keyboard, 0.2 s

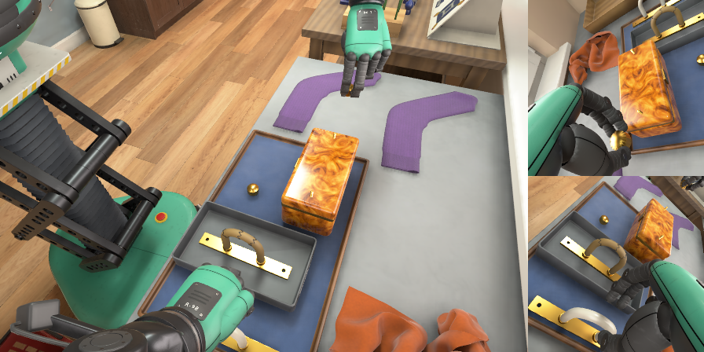R -80 432 116, 0 100 0, 39 0 92, 35, tips 15 22 124, 24 71 125, 6 72 125, -10 40 66, -21 39 59. L 154 366 522, 0 100 -1, 6 1 100, 17, tips 15 -31 124, 24 -62 125, 6 -64 125, -10 -42 56, -22 -41 51. Camera 1270, -2 78 63, 100 3 0

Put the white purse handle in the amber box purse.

R> f14 w1 x1 thumb 0 2 0 index 0 -1 0 middle 0 -1 0 L> x15
